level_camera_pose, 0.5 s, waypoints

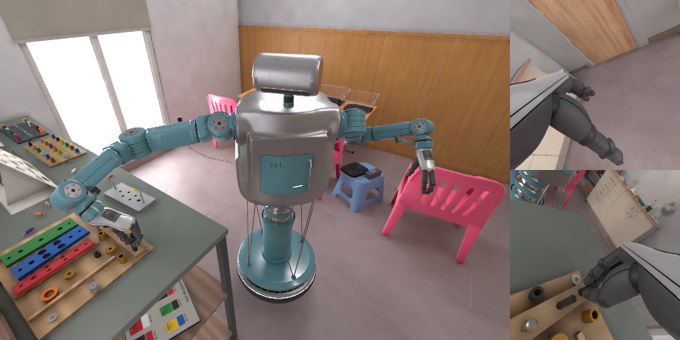R -394 617 529, 5 100 0, 99 -5 -10, 5, tips 16 36 124, 23 53 125, 7 58 125. L 652 626 826, 0 100 0, -3 0 100, 96, tips 15 12 123, 21 -106 124, 4 -106 125. Base. Camera 676, -1 56 83, 100 1 0
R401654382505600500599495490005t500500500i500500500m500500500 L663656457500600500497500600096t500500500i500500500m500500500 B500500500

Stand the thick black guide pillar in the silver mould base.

R400638386505600500600495497000t501514495i499494498m499492497
